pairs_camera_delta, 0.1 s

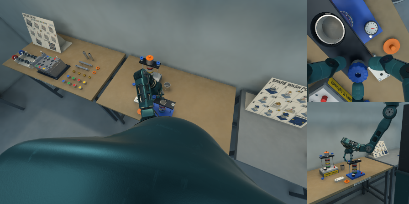R 7 -37 821, 0 44 90, -100 1 0, 39, tips 0 -28 152, 23 13 152, -25 14 152. Base. Camera 919, 0 -45 -89

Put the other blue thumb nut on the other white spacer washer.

position x=+0 y=+0 z=+0 rotation rx=-0.1 ry=-0.1 rz=+0.0 grip=+6 thumb thumb_x=+0 thumb_y=-2 thumb_z=+1 index index_x=+4 index_y=+2 index_z=+0 middle middle_x=-2 middle_y=+2 middle_z=+0
